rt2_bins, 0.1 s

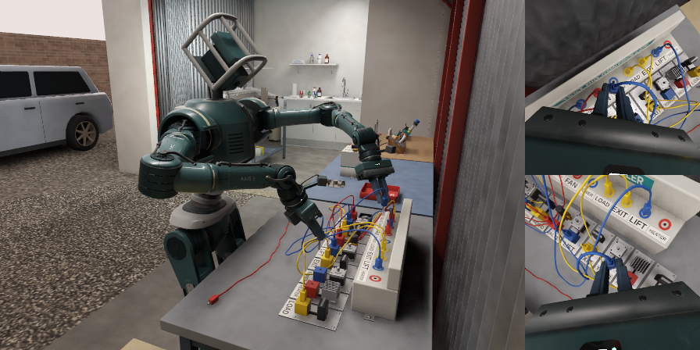R 451 -190 165, 40 39 -83, 73 -68 3, 14. L 590 42 210, 41 -39 -83, -72 -70 -3, 14. Base. Camera 695 -1114 603, -39 88 -28, 91 41 1

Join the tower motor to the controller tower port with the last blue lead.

0 126 135 115 132 127 126 255 131 120 116 124 127 129 255 128 128 128
